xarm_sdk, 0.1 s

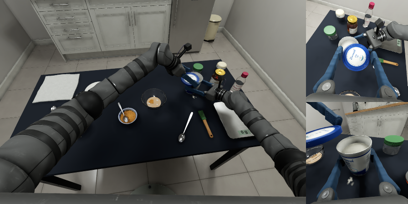R 698 -228 56, 69 69 -23, 71 -71 0, 81. L 646 -190 157, 21 -69 -70, -96 -29 -1, 95. Camera 94 1 668, 60 1 -80, 1 -100 0
right.set_servo_cartesian([698.3, -227.8, 55.9, 179.6, -76.6, 45.4])
right.set_gripper_position(556)
left.set_servo_cartesian([645.8, -190.4, 156.5, -178.8, -45.9, -74.2])
left.set_gripper_position(651)

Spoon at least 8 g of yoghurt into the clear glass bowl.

right.set_servo_cartesian([698.3, -227.6, 55.9, 179.7, -76.6, 45.2])
right.set_gripper_position(489)
left.set_servo_cartesian([593.5, -147.8, 147.5, -179.5, -45.8, -82.2])
left.set_gripper_position(584)
